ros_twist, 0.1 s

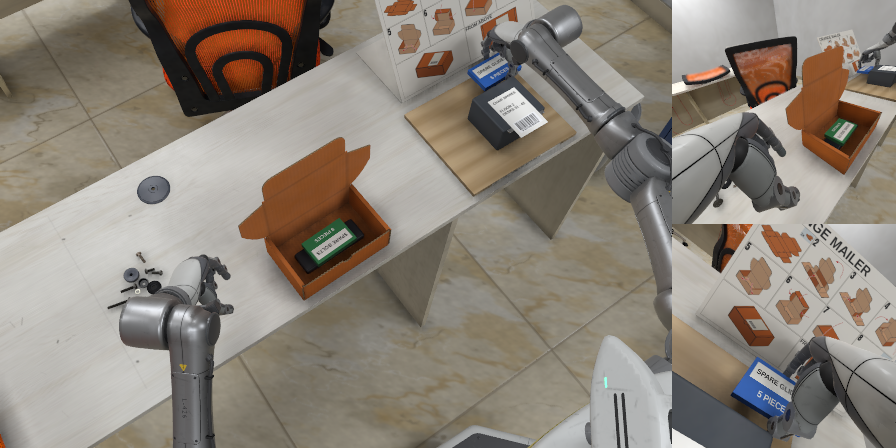R 853 -496 62, 0 0 -100, 100 4 0, 39, tips 12 11 134, 16 86 135, 7 47 70, -11 45 62. L 638 305 145, -15 -40 -90, -94 34 0, 31, tips 13 -18 134, 16 -83 136, 7 -47 80, -11 -44 71. Base. Camera 120 372 1302, 41 -24 -88, -52 -86 -1

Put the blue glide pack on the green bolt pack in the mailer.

right_twist: {linear: {x: -0.041, y: 0.127, z: 0.188}, angular: {x: 0.00, y: 0.00, z: 0.00}}
right_gripper: {position: 0.024}
right_thumb: {thumb_x: 0.000, thumb_y: 0.000, thumb_z: 0.000}
right_index: {index_x: 0.000, index_y: 0.000, index_z: 0.000}
right_middle: {middle_x: 0.000, middle_y: 0.000, middle_z: 0.000}
right_ring: {ring_x: 0.000, ring_y: 0.000, ring_z: 0.000}
left_twist: {linear: {x: 0.000, y: 0.000, z: 0.000}, angular: {x: 0.00, y: 0.00, z: 0.00}}
left_gripper: {position: 0.031}
left_thumb: {thumb_x: 0.000, thumb_y: 0.000, thumb_z: 0.000}
left_index: {index_x: 0.000, index_y: 0.000, index_z: 0.000}
left_middle: {middle_x: 0.000, middle_y: 0.000, middle_z: 0.000}
left_ring: {ring_x: 0.000, ring_y: 0.000, ring_z: 0.000}
cmd_vel: {linear: {x: 0.000, y: 0.000}, angular: {z: 0.00}}
